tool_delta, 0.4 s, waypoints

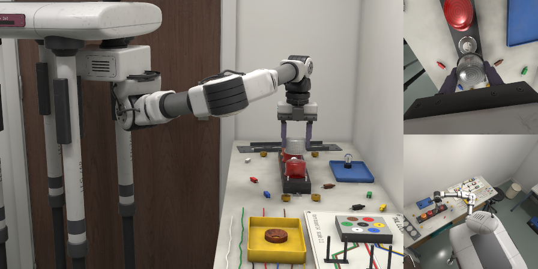R 274 413 1572, 0 100 -1, 100 0 -10, 57. Base. Camera 1389, 0 24 97, 100 0 0

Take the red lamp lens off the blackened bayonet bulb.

R536499515500500500496 B500500500
